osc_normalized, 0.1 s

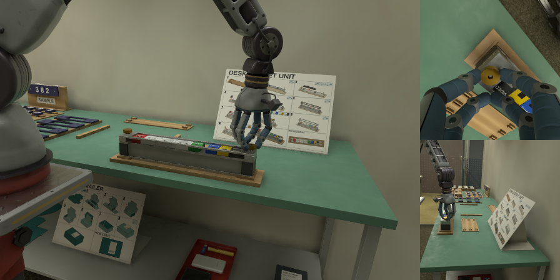R 640 -422 100, 5 5 -100, -73 69 0, 20, tips 19 -17 147, 18 19 147, -18 7 146, -18 -6 146. Base. Camera -63 -524 322, 91 27 -30, 30 -95 4

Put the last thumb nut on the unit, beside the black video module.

[-0.002, 0.004, 0.001, -0.001, -0.001, 0.089, 0.68, 0.000, 0.000, 0.000, 0.000, 0.000, 0.000, 0.000, 0.000, 0.000, 0.000, 0.000, 0.000, 0.000, 0.000, 0.000]
